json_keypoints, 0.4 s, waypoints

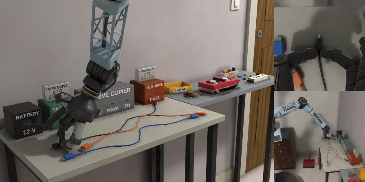R 851 215 793, 33 41 -85, 89 -43 15, 4, tips 0 -16 158, 30 102 173, 0 12 160, -30 108 170. Camera 56 865 1242, 58 -77 -27, -80 -60 -2
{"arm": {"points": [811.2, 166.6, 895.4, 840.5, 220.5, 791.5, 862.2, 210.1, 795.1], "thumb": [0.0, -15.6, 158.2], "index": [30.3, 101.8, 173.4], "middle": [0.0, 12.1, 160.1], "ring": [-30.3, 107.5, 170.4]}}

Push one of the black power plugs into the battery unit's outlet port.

{"arm": {"points": [808.6, 177.8, 950.6, 848.2, 225.3, 847.3, 864.2, 213.7, 850.0], "thumb": [0.0, -4.5, 151.5], "index": [30.3, 96.5, 175.5], "middle": [0.0, -3.0, 151.4], "ring": [-30.3, 104.6, 172.6]}}
